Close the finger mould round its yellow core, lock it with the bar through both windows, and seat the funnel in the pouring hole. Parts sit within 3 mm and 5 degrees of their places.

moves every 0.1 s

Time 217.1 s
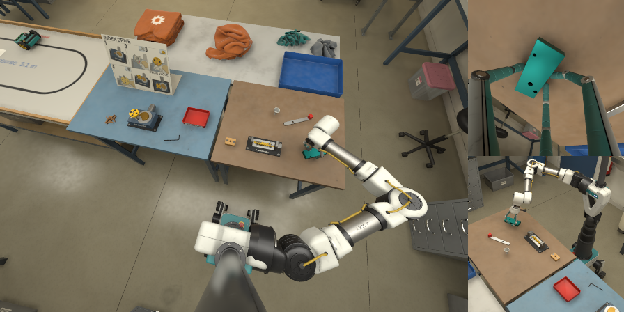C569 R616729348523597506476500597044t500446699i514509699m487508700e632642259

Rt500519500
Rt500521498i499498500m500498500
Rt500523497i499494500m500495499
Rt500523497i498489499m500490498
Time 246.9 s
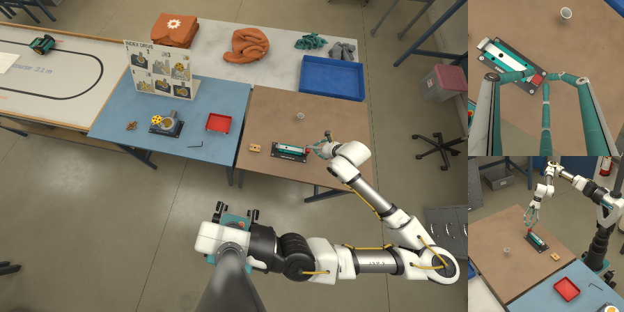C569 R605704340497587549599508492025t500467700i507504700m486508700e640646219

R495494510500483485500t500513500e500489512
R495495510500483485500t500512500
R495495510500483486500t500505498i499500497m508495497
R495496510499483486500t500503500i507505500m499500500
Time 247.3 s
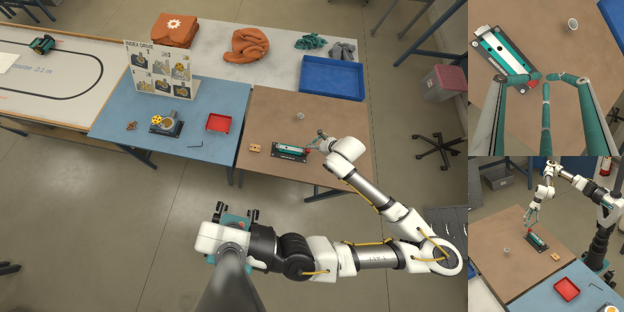C569 R604702344503587549598488515012t500482699i506503698m490506698e640642225

R496497510499483486500i508505501m498501501
R496497510498483485500
R496497511498483485500t500501500m499501500
R495496511498483485500
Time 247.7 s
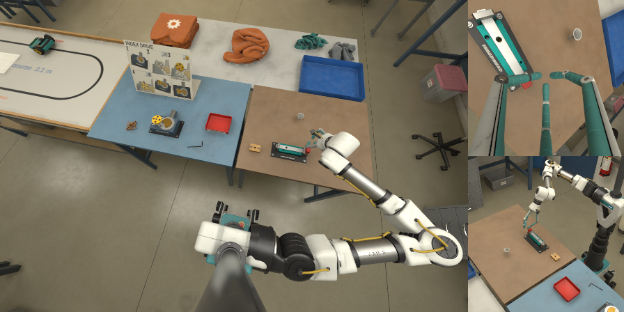C569 R603702348509587548589472535020t500483700i514508700m486508700e639638231

R494497512497482486500
R494497512497482486500e496488516
R495497513497483486500
R495497513496483486500
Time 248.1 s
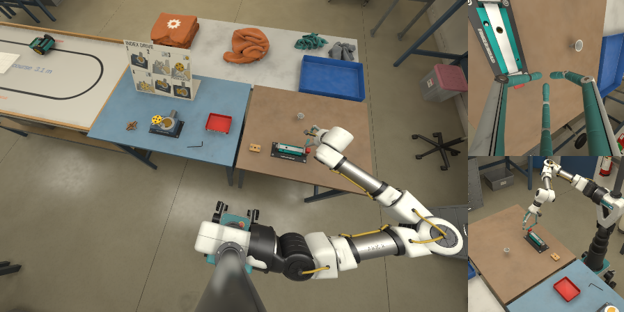C569 R602701353513587547574460554020t500484700i514508700m486508699e638634238

R495497513496483486500
R495498513495483486500
R495498514495483486500
R495498514495483487500
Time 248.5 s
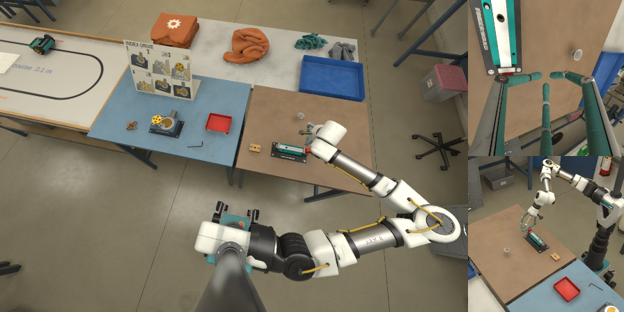C569 R601701358518588545553453570020t500484700i514508700m486508699e635630246

R494498514495483487500
R494499514494482487500
R494499514494482487500e490488519
R495499515493483487500
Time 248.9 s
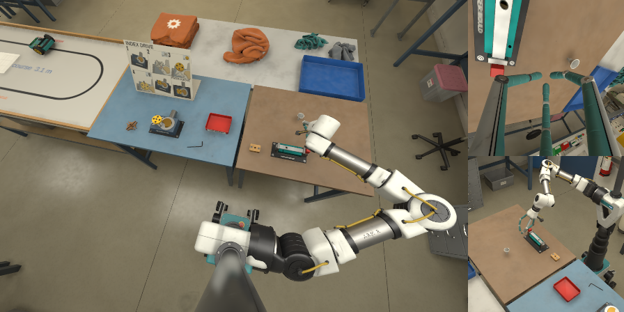C569 R600701362522588543529452583020t500484700i514508700m486508699e632627253

R495498515493483487500
R495498515493483488500
R494499515493483488500
R495499515492483488500
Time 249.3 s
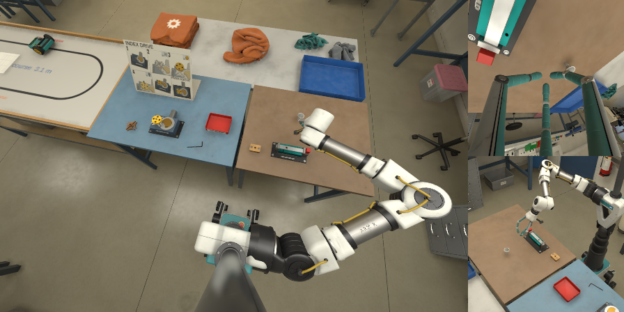C569 R599701368527588540505457590020t500484700i514508700m486508699e627623260

R495499515492482488500
R495500515492482489500
R494500514492482489500e486493519
R494500515491483489500e484491520
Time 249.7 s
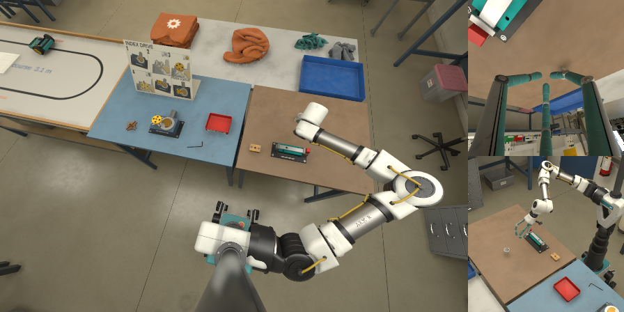C569 R598702373530588537479468592020t500484700i514508700m486508699e623620268

R494500515491483489500
R494501515490483489500
R495501514490482490500
R495501514490482490500
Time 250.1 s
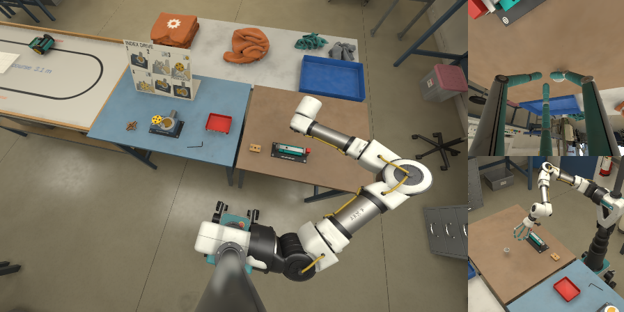C569 R597702378534588533459482590020t500484700i514508700m486508699e617617275

R495501514490483490500e487503518
R495501514490483490500e489510519
R495501514490483491500
R495502513489482491500
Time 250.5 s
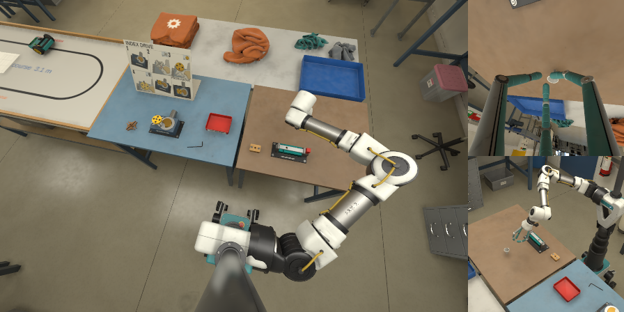C569 R596703383537588529438500578020t500484700i514508700m486508699e612619282

R496501513489482491500
R495502512489482492500
R496502512489483492500
R496503512488483492500
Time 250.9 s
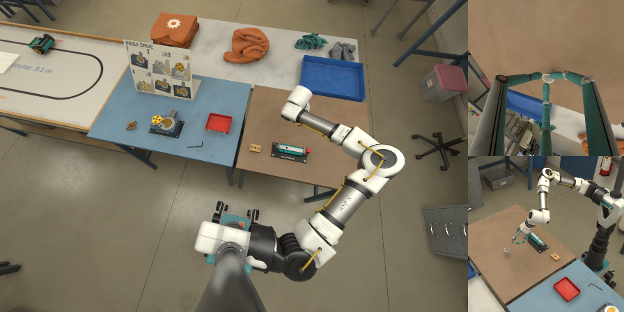C569 R595705387540588525423517562020t500484700i514508700m486508699e607620287

R496503511488483492500
R496503511488482493500
R496503510488482494500
R496503510488482494500
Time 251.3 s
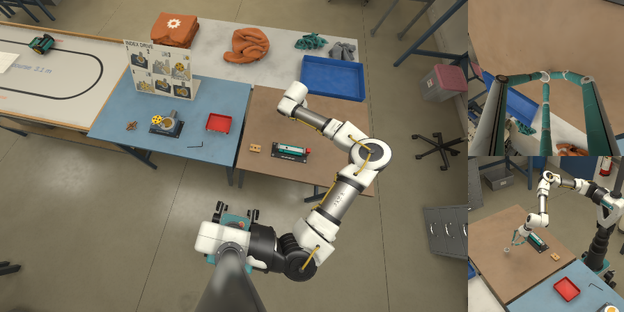C569 R595706391542588521415530544020t500484700i514508700m486508699e601621293

R496504510487483494500e482505514
R496504509487483494500e480505516
R496503508487482494500
R497504507487482495500
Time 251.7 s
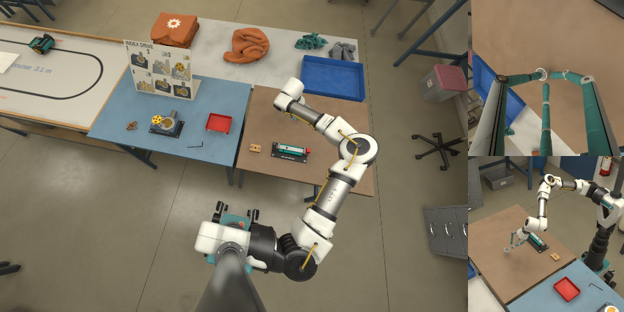C569 R594708394544588516411541519020t500484700i514508700m486508699e595622298

R497504507487482496500
R498504506488483496500
R497504505488484496500
R498504504490486497500
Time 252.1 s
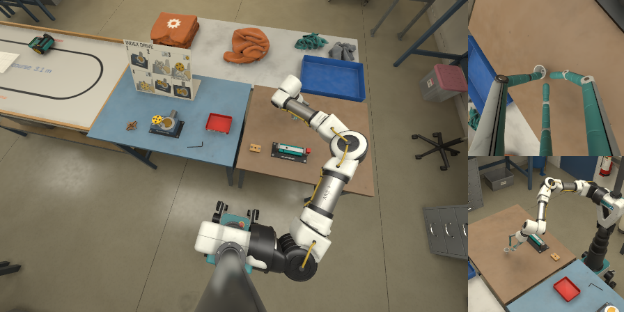C569 R594710396545588511412546491020t500484700i514508700m486508699e590625302

R497503503492489498500
hold
R499499499498497499500
hold
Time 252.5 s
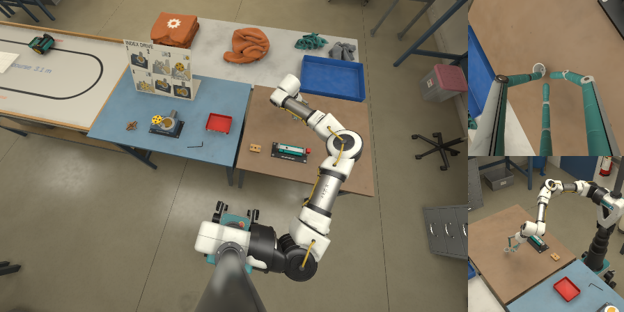C569 R593711397545589510413547481020t500484700i514508700m486508699e588627303

R499499499
hold
R499500500
R502506502
R506513505
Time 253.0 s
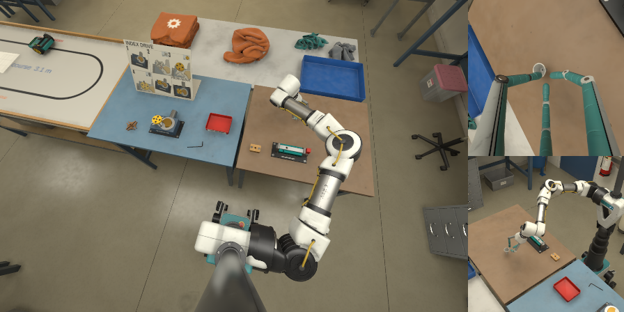C569 R594712398546588510414547481020t500484700i514508700m486508699e588627304

R508517506e495514507
R508517506
R507515503
R506513501
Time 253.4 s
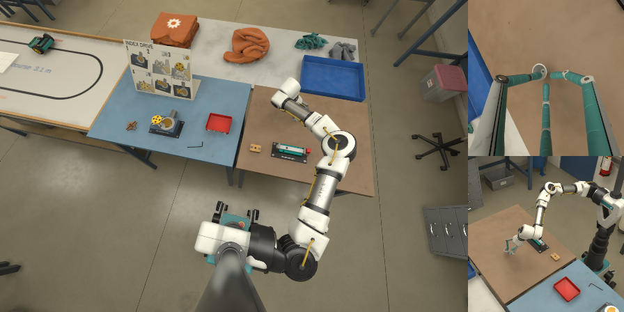C569 R597719399546588510414547481020t500484700i514508700m486508699e587631305

R506511501
R505509500
hold
R501502499
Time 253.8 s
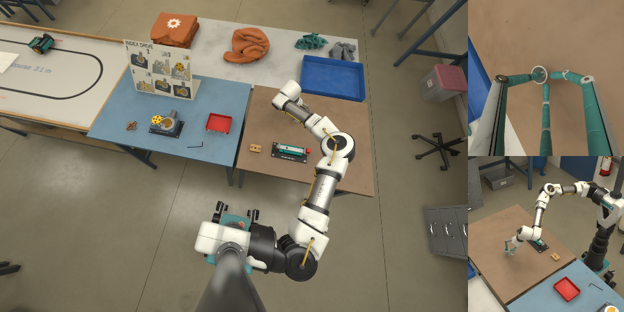C569 R599722400546588510414547481020t500484700i514508700m486508699e588634305

hold
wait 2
Rt500505500i496497500m504498500
hold
Rt500505500i495497500m504498500
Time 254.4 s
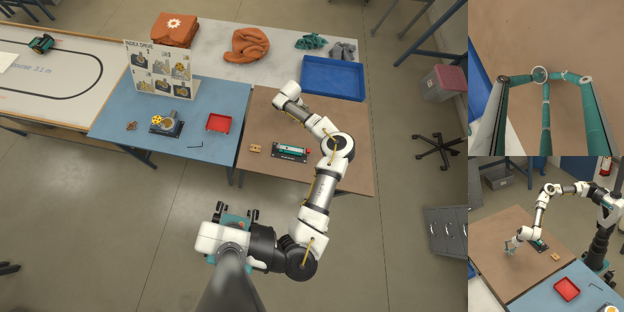C569 R599722400546588510414547481013t500488700i511506700m489507699e588634305

Rt500505500i495498500m504498500
Rt500505500i495498500m504498500
Rt500505500i495497500m504498500
Rt500501500i500499500m504497500
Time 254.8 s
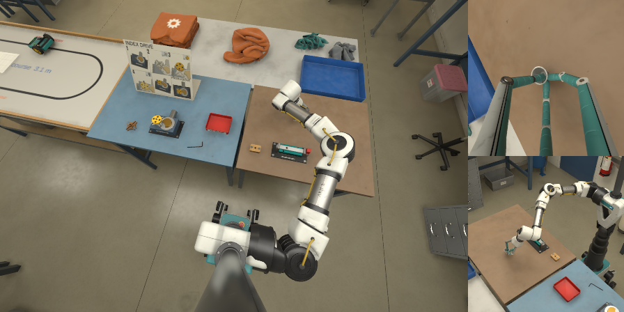C569 R599722400546588510414547481004t500492700i507505700m492505700e588634305

Rt500504498i495496497m504497498
Rt500509496i490493495m509494496
Rt500513495i485491493m512492494
Ri487492494
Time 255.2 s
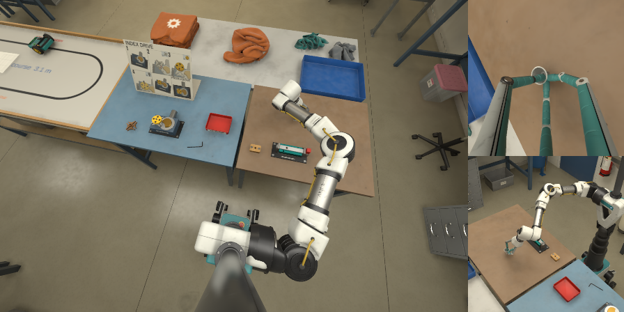C569 R599722400546588510414547481002t500493699i506504699m494504699e588634305

hold
Rt500511496i489491495
hold
hold
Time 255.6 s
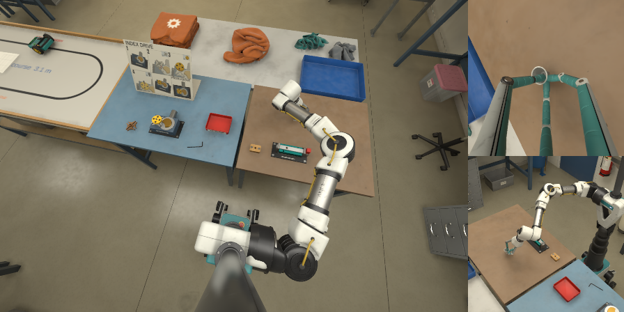C569 R599722400546588510414547481000t500493699i504504699m495504699e588634305

R499491499
R499484499
R498476498
R496473494i490490495
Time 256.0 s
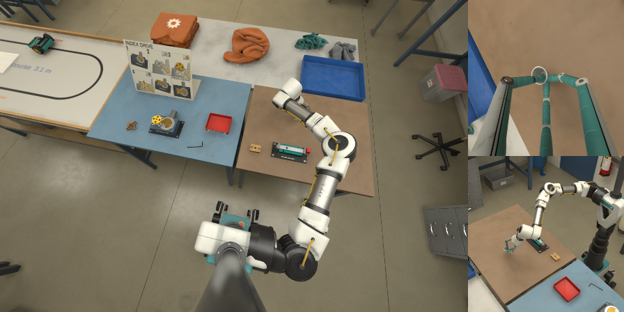C569 R599718400546588510414547481000t500493699i504504699m495504699e588632305

R492468487e505479492
R487464477
R481466464
R476470454
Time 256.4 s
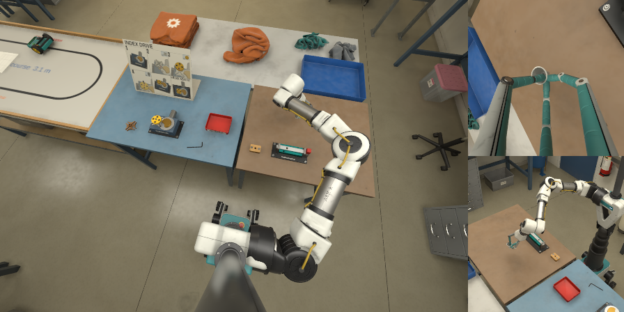C569 R595706392546588510414547481000t500493699i505504699m495504699e592622299

R472477448500499500500e520471475
R471483446
R470488445
R470493444499500500500
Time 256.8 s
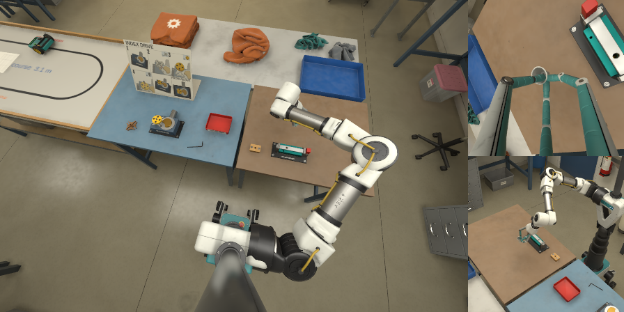C569 R586701376546588512414547480000t500493699i505504699m495504699e599613291

R470497444i491490495e512487482
R470500444e509487484
R471504446499499500500e507490487
R473507450e506493490
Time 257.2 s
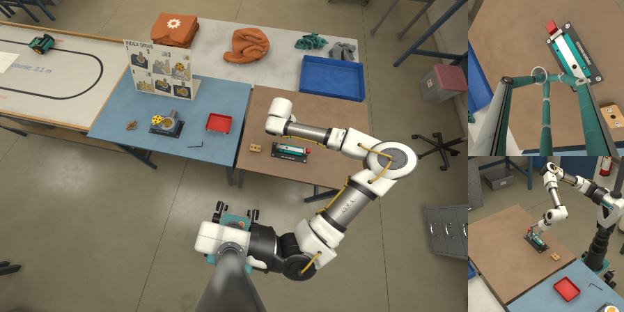C569 R576700357546588512414548480000t500493699i505504699m495504699e603608285

R478511458
R483511468i491489495m511491494
R489508481
hold
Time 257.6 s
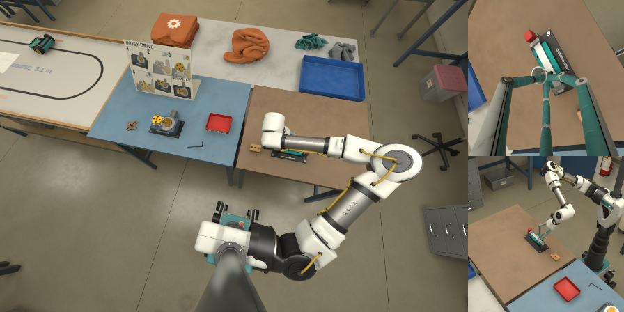C569 R570704345546588512415548479000t500493699i505503699m495504698e604607283

hold
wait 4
R499499500
hold
Ri492490496m510491495
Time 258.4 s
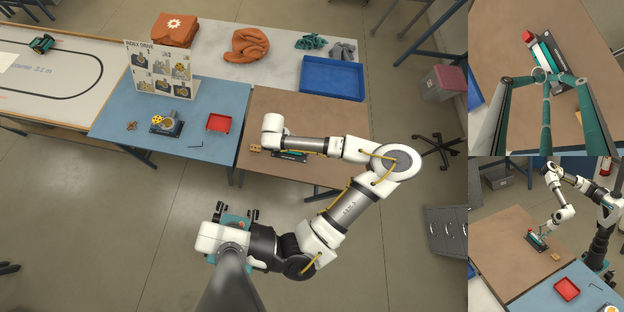C569 R569705344546588511414547479000t500493699i505503699m495504698e604608283

hold
hold
R498501499501499499500
R498504498502499499500
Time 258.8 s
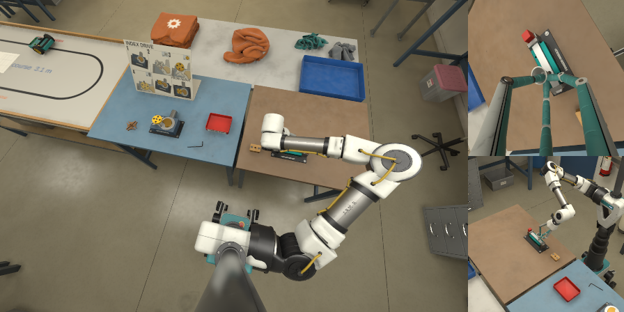C569 R569705344546588512415548479000t500493699i505503699m495504698e604608284

R498507498503499499500
R499508498
R499508499
R499507499
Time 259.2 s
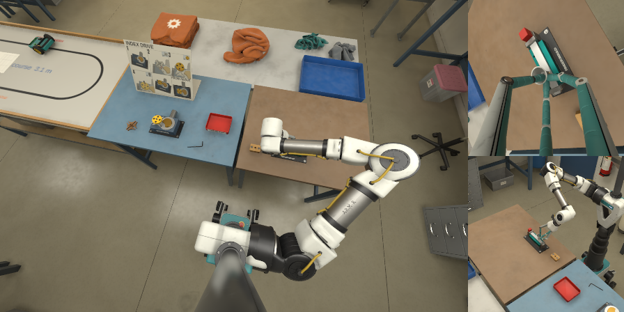C569 R569708344547587514415549479000t500493699i505503699m495504698e604609284

R499507499
R499507499m509490495
R499507499
R499506500
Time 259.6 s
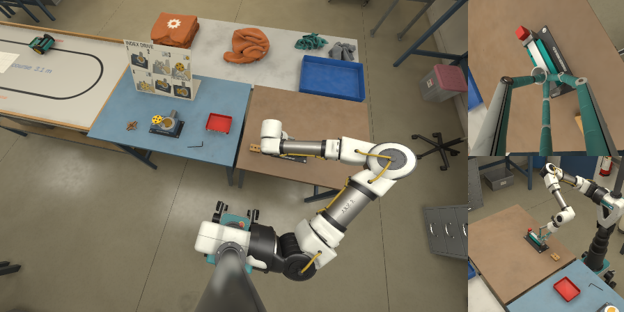C569 R569711344547587514415549479000t500492699i505503699m495503698e604611285

hold
hold
R499500499
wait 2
Rt500497499i503502499m497502499
hold
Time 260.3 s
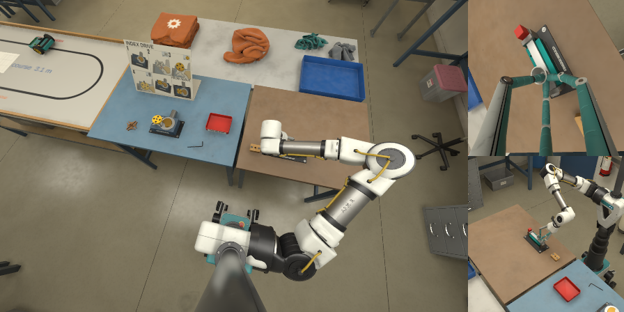C569 R569712344547587515415549480000t500492699i505503699m495503698e604611286

hold
Rt500496500i504502500m496502500
Rt500495501i505503501m495503501
Ri505503501m495503502
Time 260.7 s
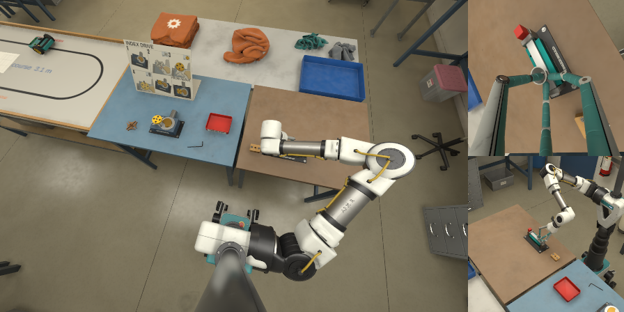C569 R569712344547587514415549479013t500486699i510506698m490506698e604611285

hold
Rm499500501
hold
Ri500500501
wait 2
R496492499
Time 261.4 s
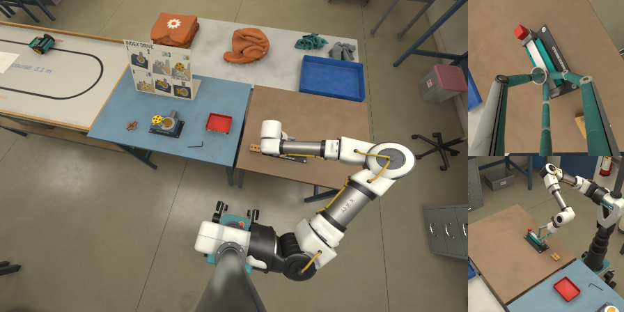C569 R569712344547587514415549479018t500484699i513508700m487508699e604611285

R494484498e496491497
R491475497
R489469496
R487461495
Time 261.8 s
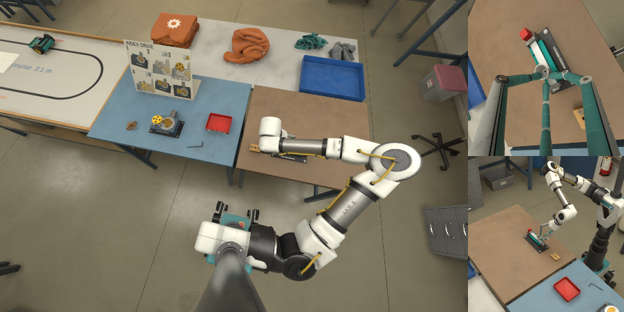C569 R567704343546587515415549479018t500484699i513508700m487508699e603607284

R486454495
R486450495e491476488
R486451495
R488458496
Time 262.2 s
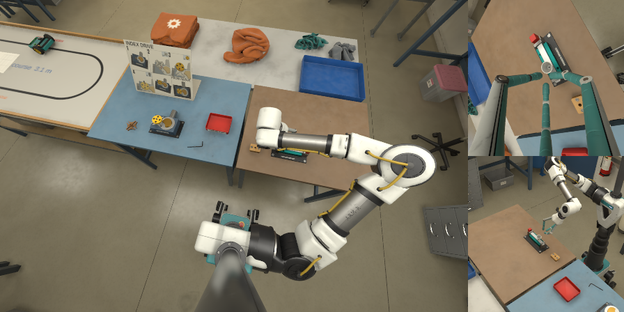C569 R563689342546587515415549480018t500484699i513508700m487508699e600599280

R490467496
R494480498
hold
hold
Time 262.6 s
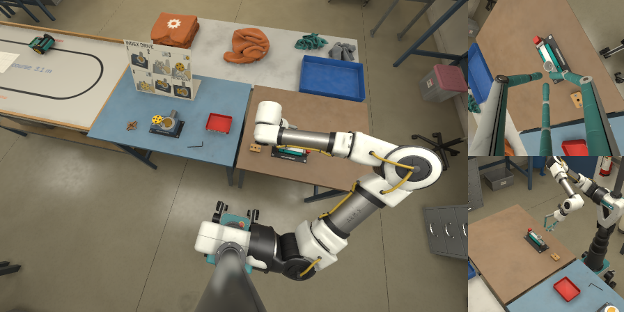C569 R561681341546587515415549479018t500484699i513508700m487508699e599595278

hold
hold
R498498499
hold
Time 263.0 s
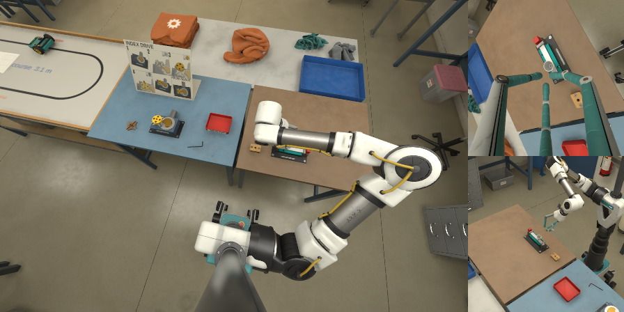C569 R561681341547587514415549479018t500484699i513508700m487508699e598595278

hold
hold
hold
hold
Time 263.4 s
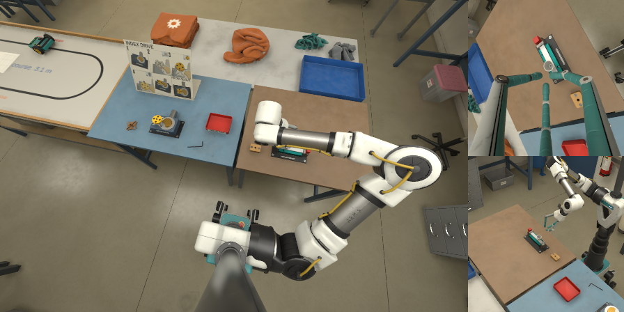C569 R560680341547587514415549479018t500484699i513508700m487508699e598595278

done
